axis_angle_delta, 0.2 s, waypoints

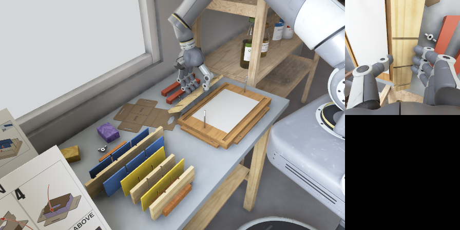R 635 -8 64, -27 -8 -96, 92 27 -29, 49, tips 0 -36 175, 30 37 178, 0 37 178, -30 37 178. Camera -114 569 675, 67 -39 -62, -55 -84 -6

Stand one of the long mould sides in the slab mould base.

position: 0.0 0.0 1.5; rotation: 0.33 0.91 0.24 0.1; gripper: 3.4; thumb: 0.0 0.2 0.0; index: 0.0 -0.4 -0.1; middle: 0.0 -0.3 -0.1; ring: 0.0 -0.3 -0.1
